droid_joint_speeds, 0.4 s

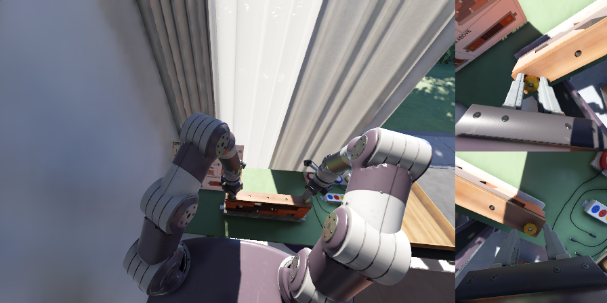R joints 22 21 28 101 0 29 120, 398 -325 225, 0 0 -100, 62 -79 0, 44. L joints -26 38 7 116 0 19 165, 384 33 187, 0 0 -100, -65 -76 0, 27. Torso joints 817. Base. Camera 21 9 891, 66 8 -74, 12 -99 0

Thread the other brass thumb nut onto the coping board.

[0.01, -0.04, -0.01, 0.01, 0.00, 0.03, -2.07, 0.53, 0.00, 0.00, 0.00, 0.00, 0.00, 0.00, 0.00, 1.00, 0.000, 0.000, 0.000, 0.000]
